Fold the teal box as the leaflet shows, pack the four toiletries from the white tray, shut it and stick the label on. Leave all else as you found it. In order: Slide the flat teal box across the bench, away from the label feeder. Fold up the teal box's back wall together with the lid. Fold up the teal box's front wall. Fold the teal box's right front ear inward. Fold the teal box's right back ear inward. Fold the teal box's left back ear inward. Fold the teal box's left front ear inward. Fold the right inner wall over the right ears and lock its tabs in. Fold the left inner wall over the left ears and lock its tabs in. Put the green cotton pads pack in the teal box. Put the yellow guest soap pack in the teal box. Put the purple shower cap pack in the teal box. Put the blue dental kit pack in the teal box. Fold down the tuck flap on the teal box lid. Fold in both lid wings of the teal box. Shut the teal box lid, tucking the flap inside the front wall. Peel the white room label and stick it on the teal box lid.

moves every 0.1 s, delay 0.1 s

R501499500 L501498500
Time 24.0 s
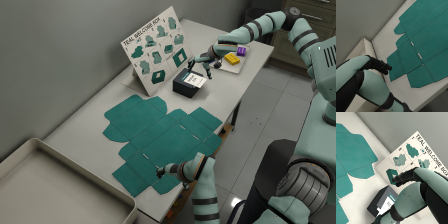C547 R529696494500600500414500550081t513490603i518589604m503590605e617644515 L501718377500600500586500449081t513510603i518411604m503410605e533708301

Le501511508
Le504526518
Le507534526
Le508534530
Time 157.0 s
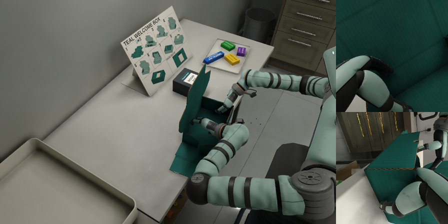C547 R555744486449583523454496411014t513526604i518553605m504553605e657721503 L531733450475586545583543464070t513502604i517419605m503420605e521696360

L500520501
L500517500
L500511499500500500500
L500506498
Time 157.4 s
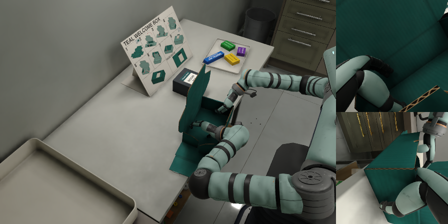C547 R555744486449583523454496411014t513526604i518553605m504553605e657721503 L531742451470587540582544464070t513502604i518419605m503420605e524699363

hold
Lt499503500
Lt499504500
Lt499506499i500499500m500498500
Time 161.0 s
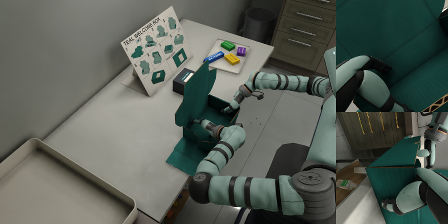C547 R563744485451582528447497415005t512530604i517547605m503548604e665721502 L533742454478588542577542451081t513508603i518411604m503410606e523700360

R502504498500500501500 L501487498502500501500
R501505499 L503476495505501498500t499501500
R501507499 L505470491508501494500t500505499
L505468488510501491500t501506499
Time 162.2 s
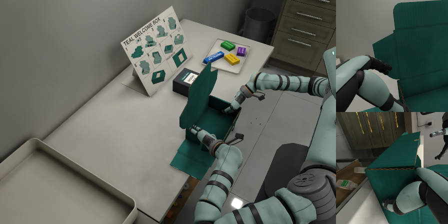C547 R563744484451582528447497416005t512531604i517548605m503549605e666721501 L531719427508568573588530463081t513510603i518411604m503411606e522695320

Rt502512496i500493498 Le503495489
L501500500
hold
Rt501509497i500495498m500497499
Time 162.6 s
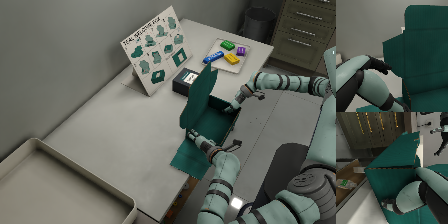C547 R563744484450582528447497416005t512531604i517548605m503549605e666721501 L530718423511565575589528463081t513510603i518411604m503411606e524691311

R501499499t500503499i500498499m500499500
R501500499t500499500i500501500m500501500
Rt500499500i500502500m500501500
Rt500499500i500502500m500502500
R501496500t500498500i500503500m500503500
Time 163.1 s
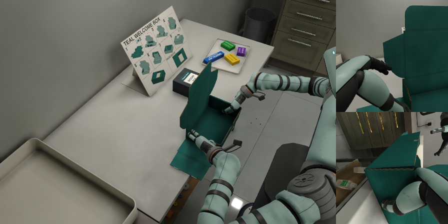C547 R563744484450582528447497415008t512529604i517549605m503550605e666721501 L530718423511565575589528463081t513510603i518411604m503411606e524691311

R501491499t501494500i500506500m500506500
R501486499t501492500i500508500m500507500 L501498499
R501482499m500506500
R501475499e495490508
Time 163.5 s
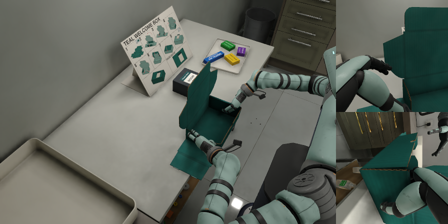C547 R563741484450582528447497415019t512524604i517555605m503555605e666719502 L530718423511565575589528463081t513510603i518411604m503411606e524691311

R501467499e493486511
R502464499e493481514
R502466499e493480513
R501478499
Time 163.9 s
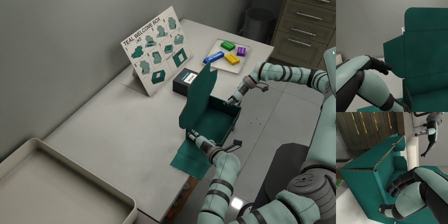C547 R564728484450582529447497416026t512520604i517558605m503559605e664713507 L530718423511565575589528463081t513510603i518411604m503411606e524691311

hold
hold
hold
hold
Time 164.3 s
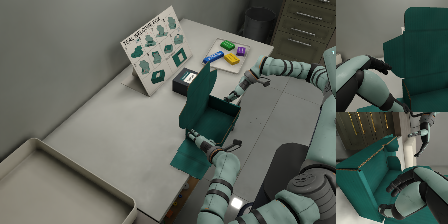C547 R564723484450582528447497415026t512520604i517558605m503559605e663709509 L530718423511565575589528463081t513510603i518411604m503411606e524691311

B500499500
B499491500
B498477500
L503498503500500500500 B498463500
B497452500
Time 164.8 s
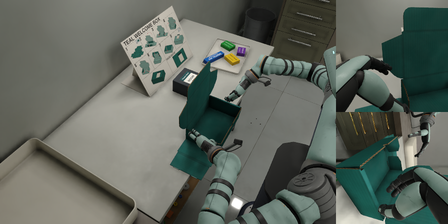C547 R565722486450582529447498415026t512520604i517558605m503559605e666709513 L531718425511565576589528463081t513510603i518411604m503411606e527691315

B496447500
B496447500
B497453499
B497464499
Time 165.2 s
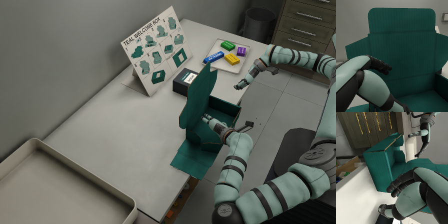C547 R580723507450582528447496416026t512520604i517558605m503559605e678709531 L545718446511565575588528463081t513510603i518411604m503411606e539691333

B498478500
L498500494
hold
hold
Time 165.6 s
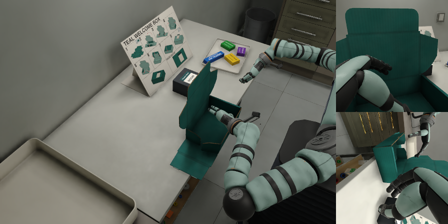C547 R586723516450582528447496416026t512520604i517558605m503559605e684709540 L552718455511565575589528463081t513510603i518411604m503411606e546691341

hold
hold
hold
hold
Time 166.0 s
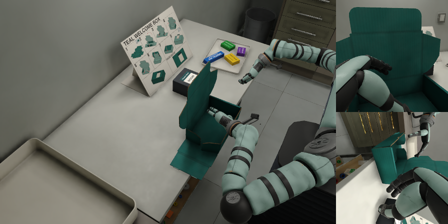C547 R585723515450582528447497416026t512520604i517558605m503559605e684709540 L551718454511565575589528463081t513510603i518411604m503411606e545691342

hold
hold
R486497481497504498500t500495500i500505500m500505500 L499501482505500495500t500491501i500504501m500504499
R472497464495508495500t500489500i500510500m500510500e451507499 L499503465511500491500t500485501i500510501m500510499
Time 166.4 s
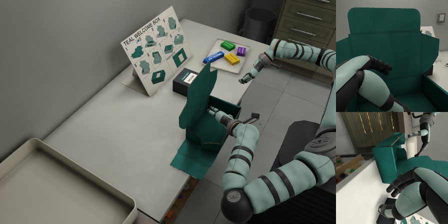C547 R585723515450582528447497416026t512520604i517558605m503559605e684709540 L551718454511565575589528463081t513510603i518411604m503411606e545691342

R467496457494509495500t500487500i500513500m500512500e441509495 L499504458513500489500t500492501i500512501m500511500e528490451
R466495456494509495500e441507490 L499504458512501489500t500494500i500510500m500507500e529487456
R466497458493510494500e440505485 L499505459512501489500t500497500i500504500m500506500e534493459
R467497459493511494500e443502480 L500505460512501489500t500496500m500501500e540502461
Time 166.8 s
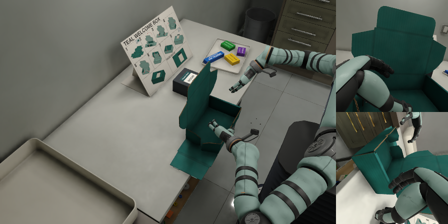C547 R572722498461588527436495424049t512509604i518571605m503570605e661712538 L551720438520549585592520467064t513499605i517423606m504421605e557687322

R466500461492511494500e447501476 L501508461513501488500t500484500i500509500m500506500
R465502464491512494500e451501473 L500511461513501489500t500496500i500501500m500501500
R467506467491513493500e458502472 L498520461510500491500t500488500i500508500m500506500
R471510471491513493500 L495528461507498492500t500507500i500496500m500499500e594580503
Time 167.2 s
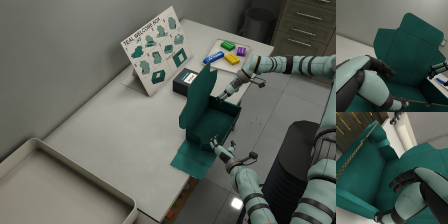C547 R557723481474594522423494437052t512507604i518572605m503571605e637712528 L551723421529528591594510467048t513489605i517429606m504426605e580696306

R480519480492512494500 L496532464506498493500m500499500
R489528489493510495500 L499533470505500495500m500498500
R494532493493509496500 L499533474505501496500
R496532495494509496500 L499534475505500497500
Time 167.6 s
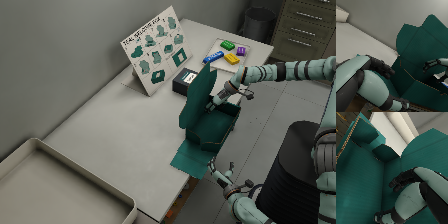C547 R547732471488598514412496452053t512507604i518572605m503572605e627715518 L549736405530516594595503469056t513494605i517426606m504426605e614723310

R497528495495507496500 L500535480503500497500
R498523496497504498500 L501536488502501497500
R500518499499502499500 L501535499
R501513501 L502531508500500500500
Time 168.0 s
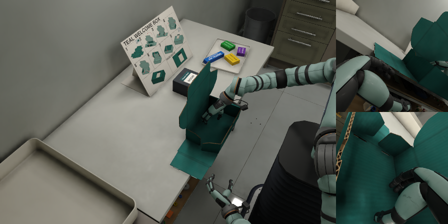C547 R545745468495600508408498462053t512507604i518572605m503572605e628721513 L548752396531508595595500469057t513495605i517426606m504426605e621731318

R502509501 L503518508
L501505504
Rt502500500
Rt503500501i501499501
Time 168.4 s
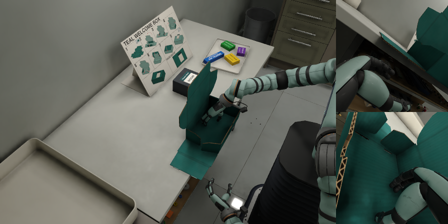C547 R545746468495600508407499463053t511507604i517573605m503572605e628721512 L549761398531508595595500469057t513495605i517426606m504426605e621735324

hold
hold
Ri502499500
Rt504500501 L499498502
hold
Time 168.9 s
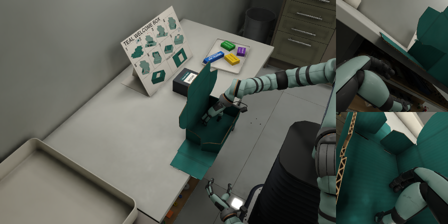C547 R545746468495600508407498463053t511507604i517572605m503572605e628721512 L549761398531508595595500469057t513495605i517426606m504426605e621735324

hold
Rt504501501
hold
R502509502499500501500 L500490501498503502500
L500476501494507506500
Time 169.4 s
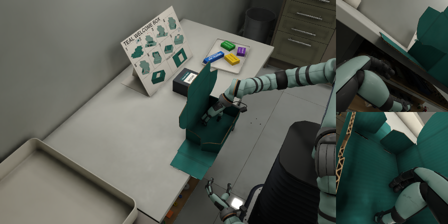C547 R545746468496600508407499463053t512506605i518572605m503572605e628721512 L549761399531508595595500469057t513495605i517426606m504426605e620735324

Rt503499500i500498500 L500467500491511509500e478477473
Rt502504500i500496500m500499500 L500465500490512510500
Rt501509500i499493500m500497500 L499467503490512509500
Rt502511500i500493500 L497470507491512509500
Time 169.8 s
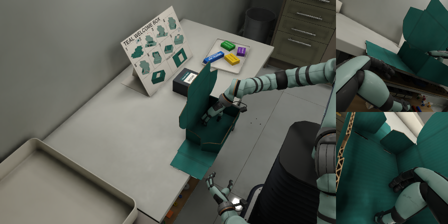C547 R545746468496600508407499463053t511506605i518572605m503571605e628721512 L549750398542524588589506455057t513495605i517426606m504426605e612727314

Rt502509500i500494500 L493478513491512509500
Rt502506500i500497500m501500500 L489488520491512509500
Rt502505500i500498500m500501500 L485496525490511510500
Rt502503500i500499500m500502500 L484500527490511510500
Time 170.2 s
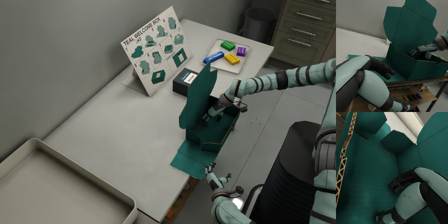C547 R546746468496600508407499463050t511507604i518570605m503569605e628721512 L547741403553542574578510438057t513495605i517426606m504426605e597718310

Rt502503500 L485500530491511509500
Rt502502500i500500501 L486499532492509507500
Ri500501500m500501500 L493499534495506505500
L502499536498502503500
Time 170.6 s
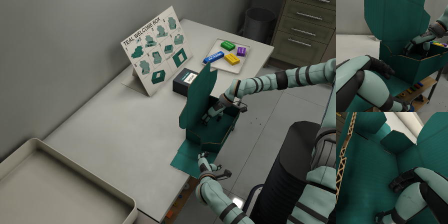C547 R545746468495600507407498463051t511507604i518570605m503571605e628721512 L540742415557558558566510425057t513495605i517426606m504426605e578716318

L513499533499500501500
Rt502502500 L523498528
L528499520
Rt502501501 L529499511
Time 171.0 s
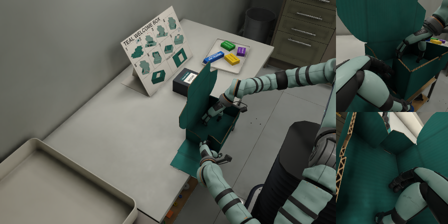C547 R545746468495600507407498463052t511506604i518570605m503571605e628721512 L545742429557561555564510424057t513495605i517426606m504426605e572718324

L522499504
hold
L502499501i501501499
hold
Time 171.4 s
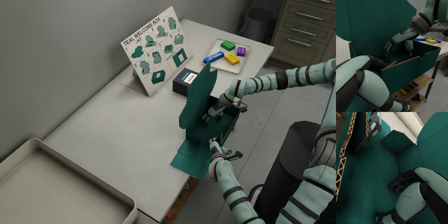C547 R545746468495600508407499463051t511506604i518570605m503571605e628721512 L554742432556561556564511424057t513495605i517425606m504426605e574718323

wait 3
Li500500501
hold
hold
L492499499
L476499495
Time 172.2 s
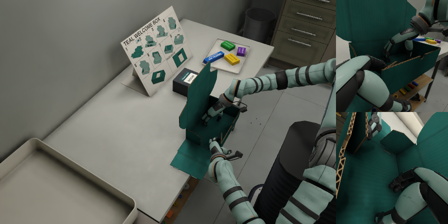C547 R545746468496600508407499463051t511506604i518570605m503571605e628721512 L553742432556561556564510424057t513496605i518426606m504426605e574718323

L468499487
L471498477
L481499469501498499500
L495498464504495497500
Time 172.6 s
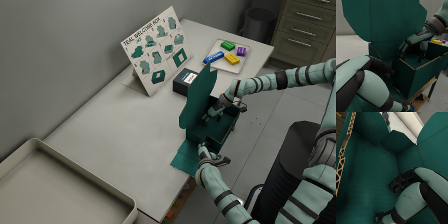C547 R545746468496600508407499463052t511506604i518570605m503571605e628721512 L541742424556561556564511424057t513496605i518426606m504426605e572716323

L506498463506493494500
L513498465508490492500
L516499468509489491500
L517500470510488490500
